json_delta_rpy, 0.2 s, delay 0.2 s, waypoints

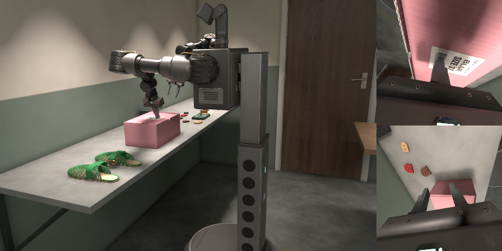R 493 -309 240, 30 9 -95, -95 -3 -31, 50. L 463 -55 152, 1 -38 -93, 100 3 0, 0. Base. Camera -411 1443 522, 40 -88 -24, -91 -40 -3

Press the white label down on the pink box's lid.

{"right": {"position": {"x": 0.2, "y": -0.2, "z": -0.1}}, "left": {"position": {"x": 0.2, "y": -0.1, "z": 5.8}, "rotation": {"roll": 0.4, "pitch": 0.4, "yaw": -0.7}}, "base": {"forward": 0.4, "left": 0.0, "turn_left": 0.0}}
